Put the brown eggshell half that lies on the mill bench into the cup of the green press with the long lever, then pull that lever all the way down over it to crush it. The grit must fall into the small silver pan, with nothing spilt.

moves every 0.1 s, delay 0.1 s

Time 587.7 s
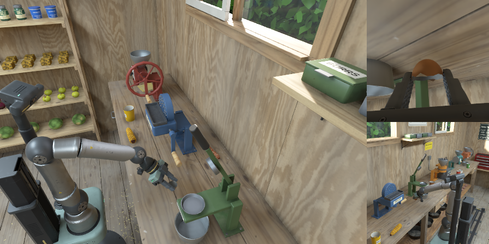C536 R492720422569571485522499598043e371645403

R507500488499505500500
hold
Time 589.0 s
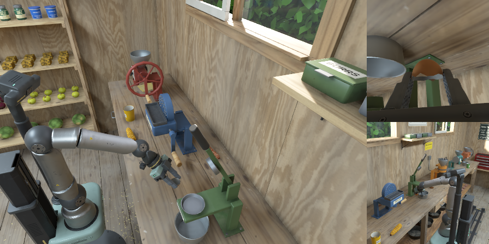C536 R495706417568571480527500596043e373634406

R500483500e500481500
R500482500e500481500
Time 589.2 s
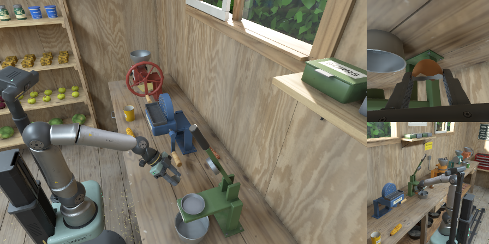C536 R495702417568571480528500596043e373630406

R500482500e500481500
R500482500e500481501
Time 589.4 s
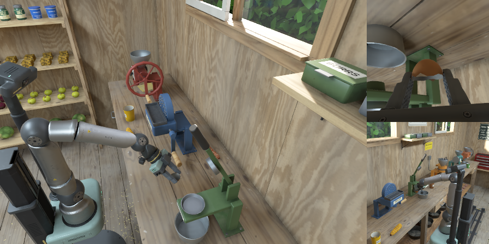C536 R495698417568571480527500596043e374625406

R500481500e499481500
R500481500e500481500
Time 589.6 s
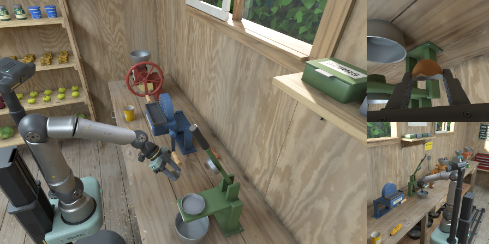C536 R495694417568571480528500596043e374621406

R500482500e500480500
R500481500e500480500
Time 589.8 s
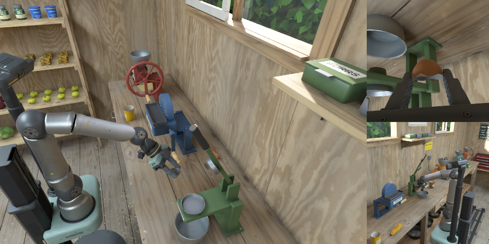C536 R495690417568571480528500596043e373617406

R500479500e499480500
R500481500e500480500
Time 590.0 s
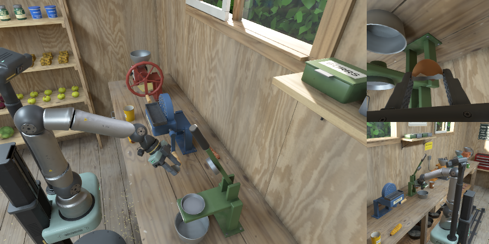C536 R495685417568571480527500596043e374612406

R500481500e500480500
R500481500e500480500
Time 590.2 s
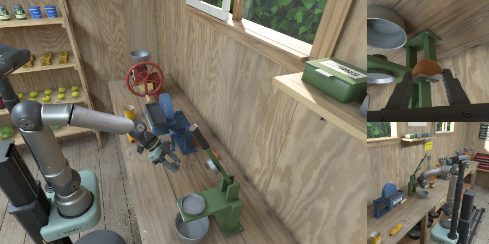C536 R495681417568571480527500596043e374608406

R500480500e500480500
R500480500e499480500
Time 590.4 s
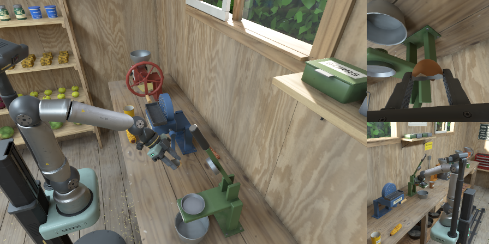C536 R495676417568571480528500596043e374604406

R500480500e500480500
R500481500e500480500
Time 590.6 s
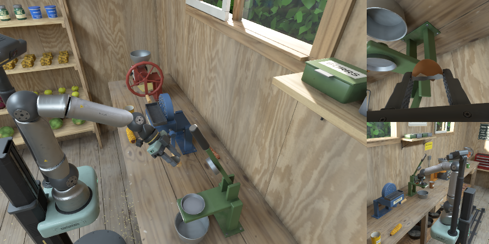C536 R495672417568571480528500596043e374599406

R500483500e501480502
R500488500e502481503
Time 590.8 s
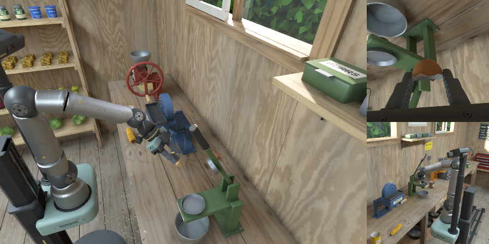C536 R495668417568571480528500596043e374595406

R500493500e501488502
hold
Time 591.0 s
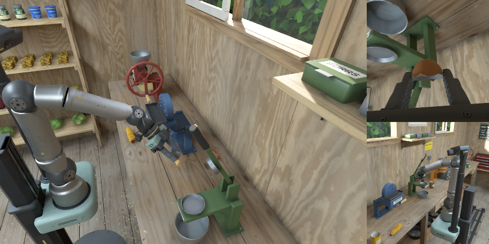C536 R495665417568571480527500596043e374590406

R500499500
hold
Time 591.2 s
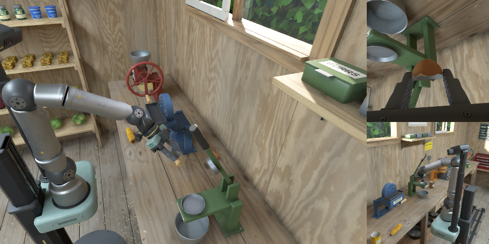C536 R495665417568571480528500596043e374589407

hold
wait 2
Re501500493
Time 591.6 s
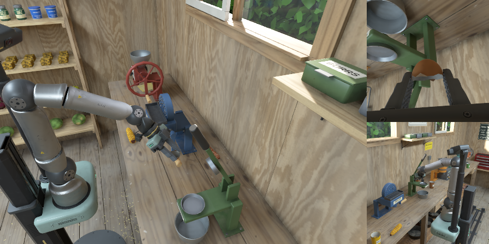C536 R495665417568571480528500596043e374589407

Re502501489
Re503502488
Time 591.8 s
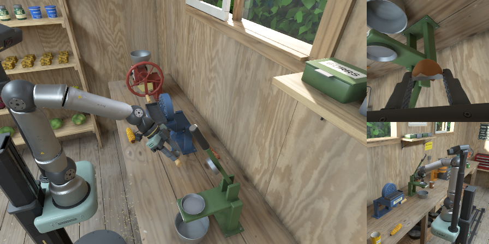C536 R495665417568571480527500596043e374589405

Re503502488
R500499500e503502487
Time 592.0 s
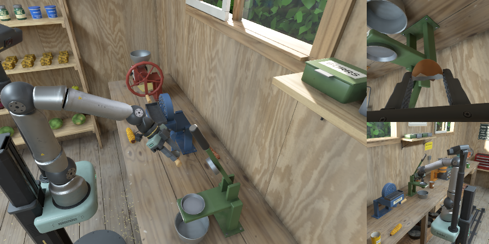C536 R495665417568571480527500596043e375590403

Re504502485
Re505503483
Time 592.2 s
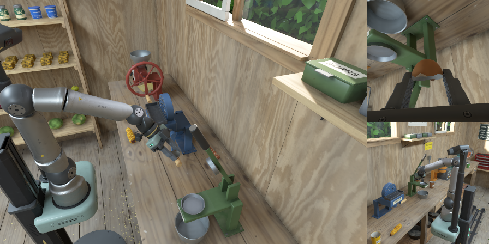C536 R495665417568571480528500596043e376590400

Re506504481
R502502495500499499500e506505481
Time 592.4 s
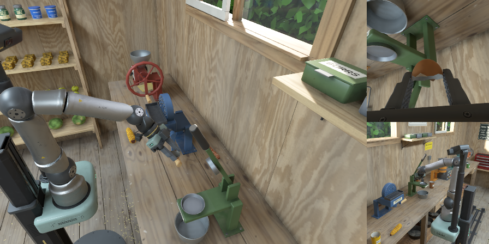C536 R495665417568571480528500596043e377591396

R506506483500497499500e503504484
R511511472500495499500e501504487
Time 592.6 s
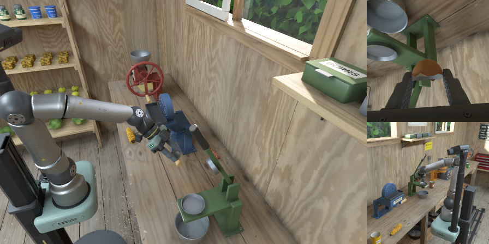C536 R495666416569570481526500596043e378592392

R514515462500494498500e502505485
R516517457500493498500e505506480
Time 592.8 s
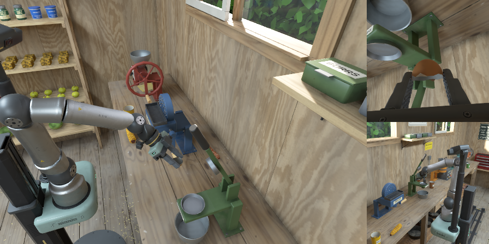C536 R498669408570570484522500598043e379593389

R516517455500492497500e507509474
R516517456500492497500e508513469
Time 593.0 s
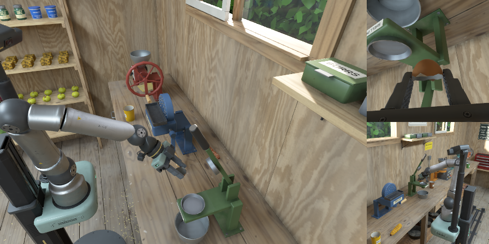C536 R502672398572569488516500599043e380594385

R515517459500493497500e509517465
R515517466499493497500e510520462
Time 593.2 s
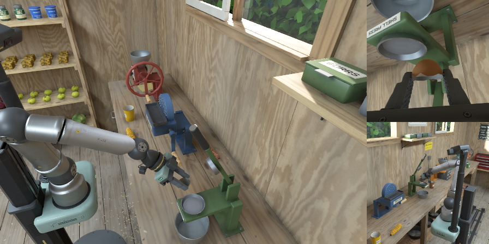C536 R505677389574567493510499599043e382597378

R514519477499495498500e513519468
R512520486500497499500e514515479
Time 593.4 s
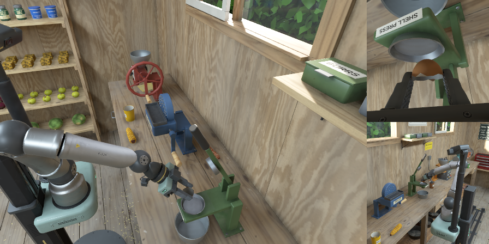C536 R509681382576565496505500600043e384602369

R509516494500498499500e512511488
R506511498500498499500e508507493
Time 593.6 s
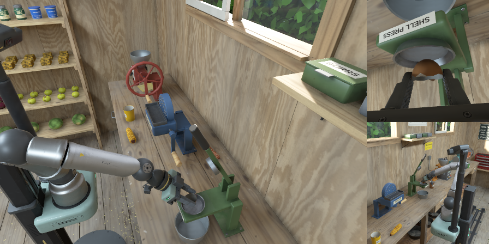C536 R511685379576565498503500600043e387605364

R503506500
R501502500500500500512
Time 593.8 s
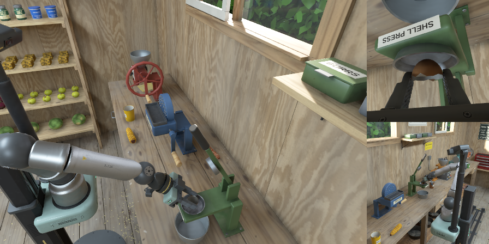C536 R512687379577564499501500600043e389607362

R500500500
hold
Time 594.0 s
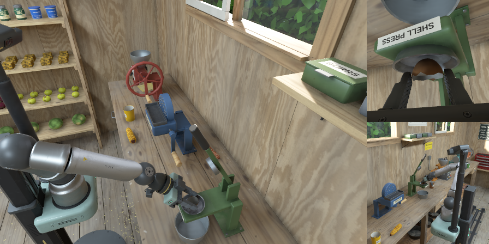C536 R513687379577564499502500600055e390608361

R500500500
hold
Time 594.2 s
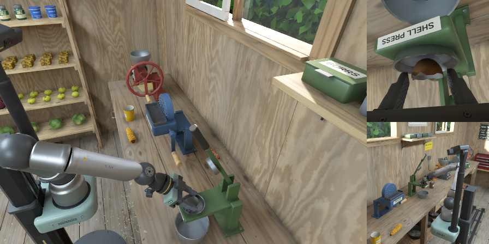C536 R513687379577564499502500600055e390608361

hold
R495487501
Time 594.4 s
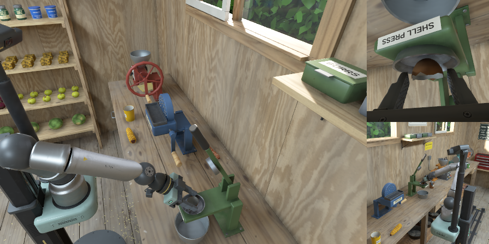C536 R513687379577564499502500600055e390608361

R489473502501501500505
R487465504505504502500
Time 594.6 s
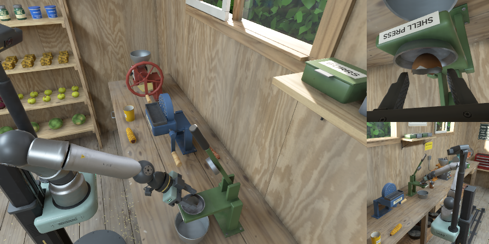C536 R511683379577564499502500600056e388606363

R489463506511508504500
R491458510519513507500e485512480
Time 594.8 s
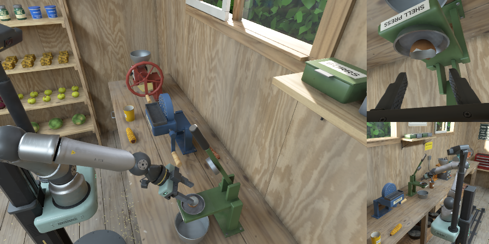C536 R508675381575566499506494600060e383604365

R491453515525518510500e493510484
R490449516527521512500
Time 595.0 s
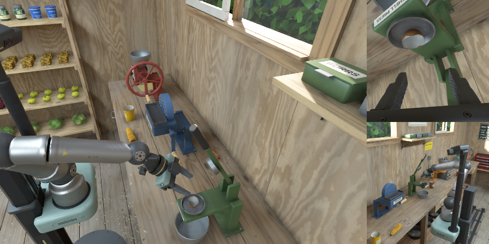C536 R506665383571570502519479596060e379606361

R490447517527522513500
R490446517525523514500
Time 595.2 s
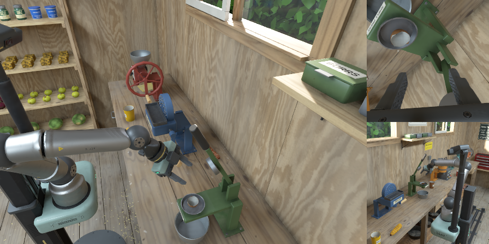C536 R504654387565576506536463585060e378606360

R490446517524524514500e510487522
R490446518522525514500e514487525
